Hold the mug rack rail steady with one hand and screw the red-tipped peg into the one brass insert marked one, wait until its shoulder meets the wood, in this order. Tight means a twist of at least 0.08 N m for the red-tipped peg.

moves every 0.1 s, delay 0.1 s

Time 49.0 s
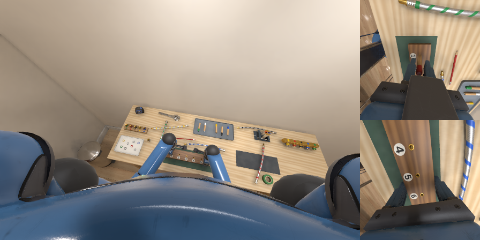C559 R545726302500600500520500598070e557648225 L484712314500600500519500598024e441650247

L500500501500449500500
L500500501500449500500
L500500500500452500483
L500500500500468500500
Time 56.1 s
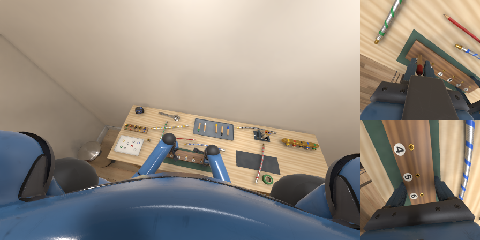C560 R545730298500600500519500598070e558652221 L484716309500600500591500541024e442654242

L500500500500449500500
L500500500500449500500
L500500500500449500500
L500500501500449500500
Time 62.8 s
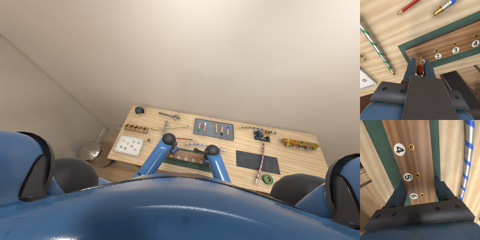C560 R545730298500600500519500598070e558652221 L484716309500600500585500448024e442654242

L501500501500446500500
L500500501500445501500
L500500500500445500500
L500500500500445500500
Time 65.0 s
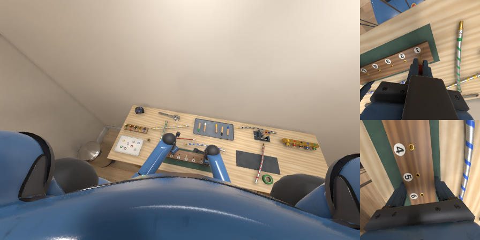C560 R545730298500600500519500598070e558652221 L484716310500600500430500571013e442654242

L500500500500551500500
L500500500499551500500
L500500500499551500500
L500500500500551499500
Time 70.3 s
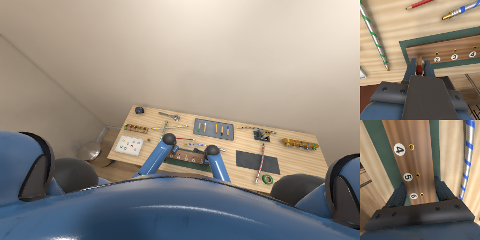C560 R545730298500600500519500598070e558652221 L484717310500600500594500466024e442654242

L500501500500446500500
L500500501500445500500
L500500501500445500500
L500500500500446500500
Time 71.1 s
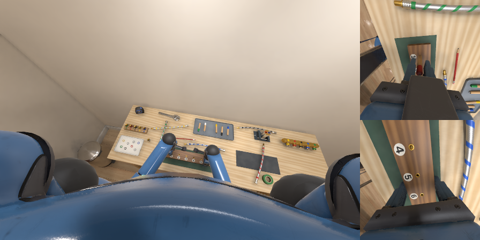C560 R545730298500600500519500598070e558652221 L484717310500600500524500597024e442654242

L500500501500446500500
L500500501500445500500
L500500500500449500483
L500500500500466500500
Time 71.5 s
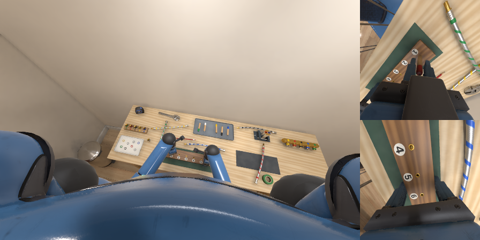C560 R545730298500600500519500598070e558652221 L484717310500600500445501583024e442654242

L500500500500485500500
L500500500500495501500
hold
L501500501500500500500
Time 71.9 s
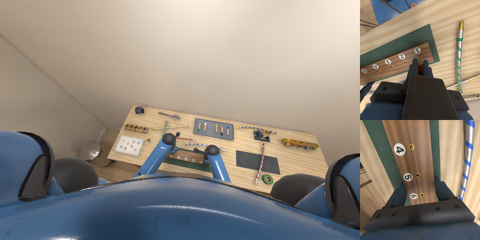C560 R545730298500600500519500598070e558652221 L484717310500600500427500569013e442654242

hold
hold
hold
L501500500500523500500
L501500500500547500500
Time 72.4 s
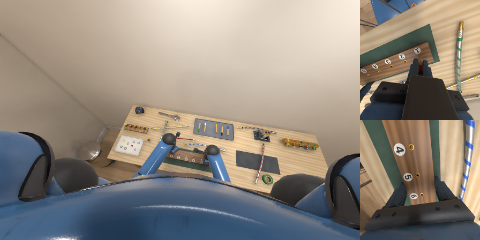C559 R545726302500600500520500598070e557648225 L484713314500600500438500578013e441650247

L501500500500555500500
L501500500500555500500
L501500500500555499500
L501500500499555499500
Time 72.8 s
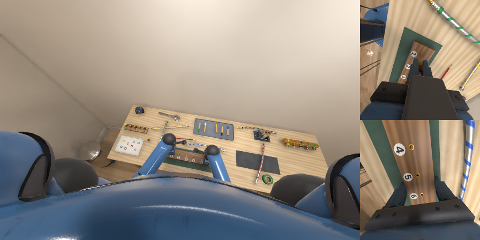C560 R545730298500600500519500598070e558652221 L484717309500600500515500599013e442654242

L501500500499555500500
L501500500500555500500
L501500500500555499500
L501500500499555500500
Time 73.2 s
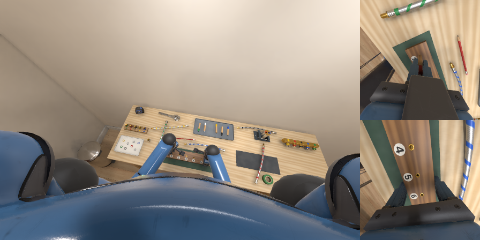C560 R545730298500600500519500598070e558652221 L484717310500600500584500555013e442654242

L501500500499555500500
L501500500499555499500
L501500500499555500500
L501500500500555500500
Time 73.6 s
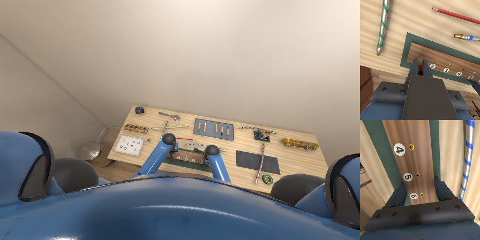C560 R545730298500600500519500598070e558652221 L484717310500600500597500474013e442654242

L501500500500555500500
L501500500499555500500
L501500500499555500500
L501500500500555500500
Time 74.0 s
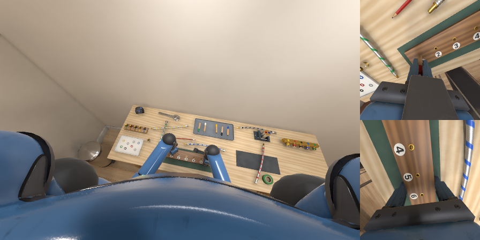C560 R545730298500600500519500598070e558652221 L484717309500600500546500411013e442654242

L501500500500555500500
L501500500499554500500
L501500500500554500500
L501500500500555500500
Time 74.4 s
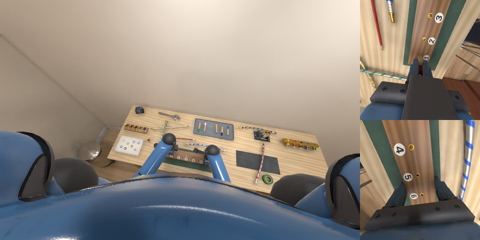C560 R545730298500600500519500598070e558652221 L484717309500600500465500406013e442654242

L501500500500555500500
L501500500500555500500
L501500500500555500500
L501500500500555500500
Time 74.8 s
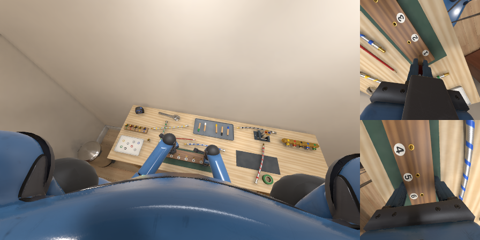C560 R545730298500600500519500598070e558652221 L484717309500600500407500464013e442654242

L501500500500554500500
L501500500500551500515
L501500500500534500511
L501500500500516500500
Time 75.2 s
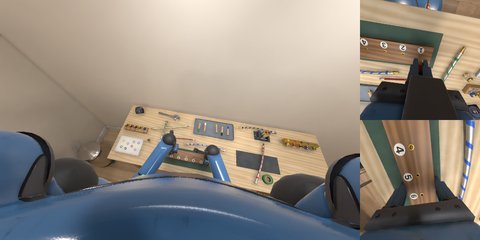C560 R545730298500600500519500598070e558652221 L484717309500600500405500532013e442654242

hold
L500499501500501500500
hold
hold
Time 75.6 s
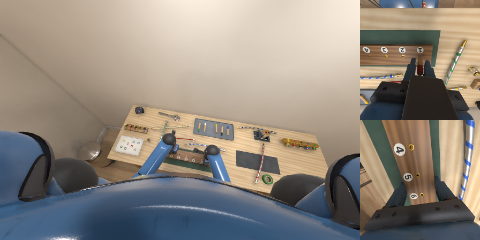C559 R545726302500600500520500598070e557648225 L484712314500600500407500537024e441650247

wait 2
L500500500500478500500
L500500500500457500500
L500500500500450500500
L500500500500449500500
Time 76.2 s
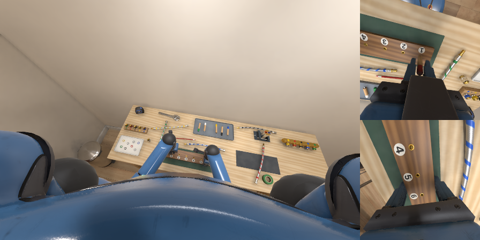C560 R545730298500600500519500598070e558652221 L484717310500600500400500496024e442654242

L500500500500449500500
L501500500500449500500
L501500501500449500500
L500500501500449500500
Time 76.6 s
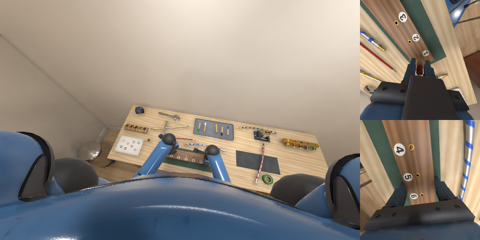C560 R545730298500600500519500598070e558652221 L484717309500600500432500426024e442654242

L500500500500449500500
L500500500499449500500
L500500501499449500500
L500500501500449500500
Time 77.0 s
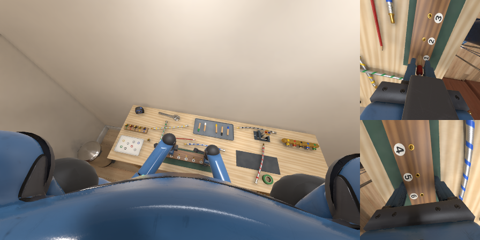C560 R545730298500600500519500598070e558652221 L484717310500600499514499401024e442654242

L500500500500449500500
L500500500500449500500
L500500500500449501500
L500500500500449501500
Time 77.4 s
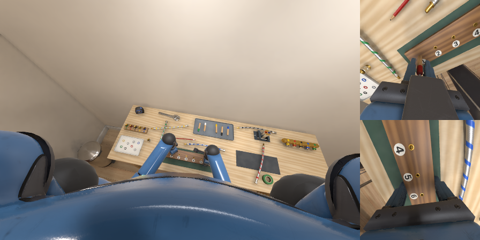C560 R545730298500600500519500598070e558652221 L484717310500600500573500432024e442654242

L501500500500449500500
L500500500500449500500
L500500500500449500500
L500500501500449500500
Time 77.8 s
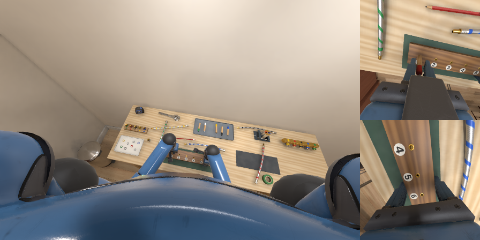C560 R545730298500600500519500598070e558652221 L484717309500600500600500503024e442654242

L500500501500449500500
L500500500500449500500
L500500500500449500500
L500500500500450500500
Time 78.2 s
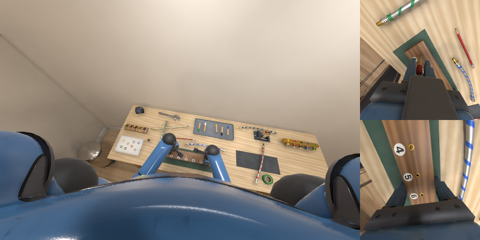C560 R545730298500600500519500598070e558652221 L484717309500600500569501573024e442654242

L501500501500449500500
L501500500500449500500
L500500500500449500500
L500500500500449500500
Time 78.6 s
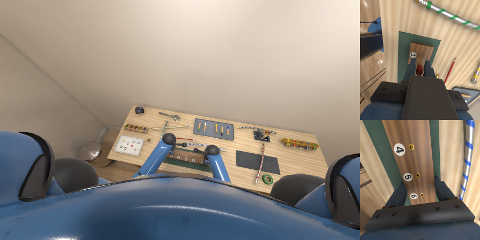C560 R545730298500600500519500598070e558652221 L484717309500600499498501600024e442654242

L500500501500449500500
L500500501500453501483
L500500500500468501500
L500500500500485500500
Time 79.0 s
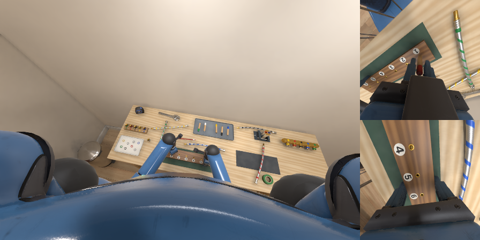C559 R545726302500600500520500598070e557648225 L484713314500600499433500574024e441650247

hold
hold
hold
hold
L500500500500523500500
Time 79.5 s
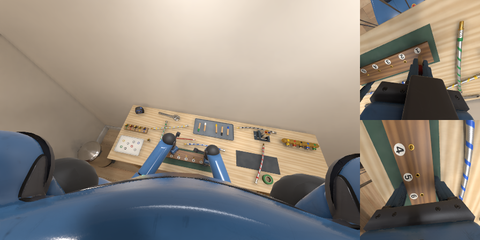C560 R545730298500600500519500598070e558652221 L484717310500600499427500569013e442654242

L501500500500546500500
L500500500500554500500
L500500500500554499500
L500500500500554499500
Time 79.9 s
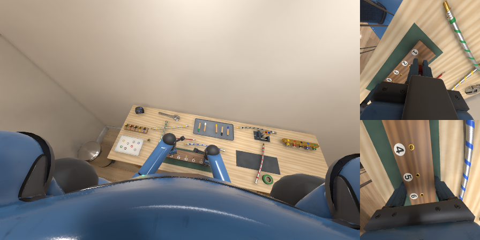C560 R545730298500600500519500598070e558652221 L484717309500600500485500599013e442654242

L500500500500555500500
L500500501500555500500
L500500501499554499500
L501500501499555500500
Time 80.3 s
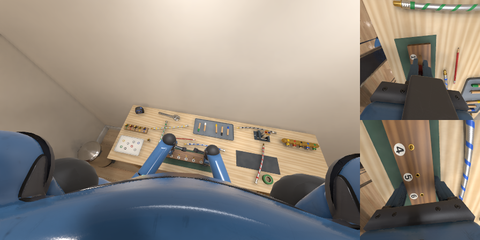C560 R545730298500600500519500598070e557652221 L484717309500600500563500578013e442654242

L501500500500555500500
L500500500499554499500
L500500500499554500500
L501500500500555500500
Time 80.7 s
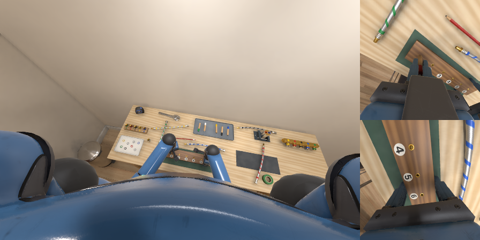C560 R545730298500600500519500598070e558652221 L484717310500600500600500496013e442654242

L501500500499555500500
L501500500499555500500
L501500500500555500500
L501500500500554500500
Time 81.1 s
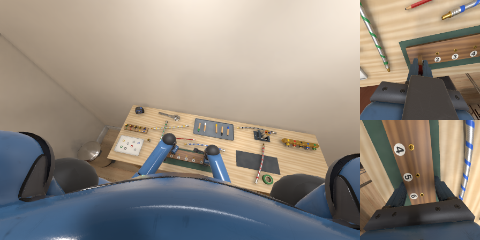C560 R545730298500600500519500598070e558652221 L484717310500600500571500430013e442654242

L501500500499554500500
L501500500499555500500
L501500500500555500500
L501500500500555500500
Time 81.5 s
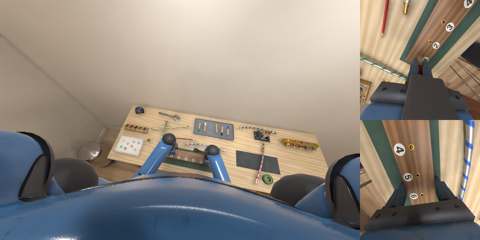C560 R545730298500600500519500598070e558652221 L484717310500600500496500400013e442654242

L501500500499554500500
L501500500500554500500
L501500500500555500500
L501500500500555500500
